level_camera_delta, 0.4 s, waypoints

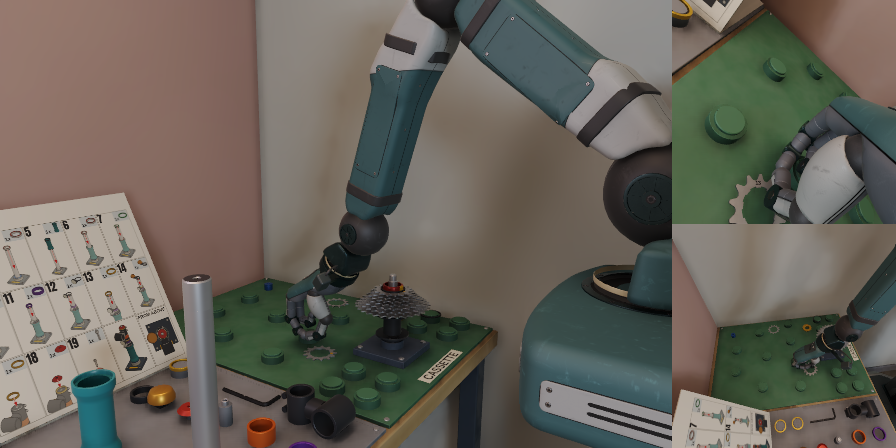R -51 388 882, 0 100 0, -73 0 69, 0, tips 18 39 106, 19 51 108, 6 43 74. Base. Camera 405, 0 20 98, 100 1 0

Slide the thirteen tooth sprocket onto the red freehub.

R504506496500500500509t500490501i498513499m500500500 B501500500
